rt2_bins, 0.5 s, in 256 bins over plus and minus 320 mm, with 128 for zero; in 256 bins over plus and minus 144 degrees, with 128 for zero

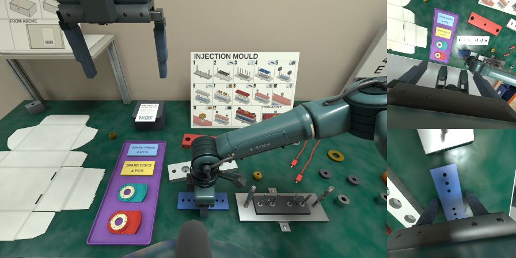R 362 -29 15, 0 -2 -100, -100 1 0, 68. L 401 111 394, 0 0 -100, 0 -100 0, 110. Base. Head 0 43. Camera 112 0 527, 73 0 -68, 0 -100 0

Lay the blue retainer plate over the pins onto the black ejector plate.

0 128 128 128 128 128 128 193 128 128 128 128 128 128 0 128 128 128 128 128
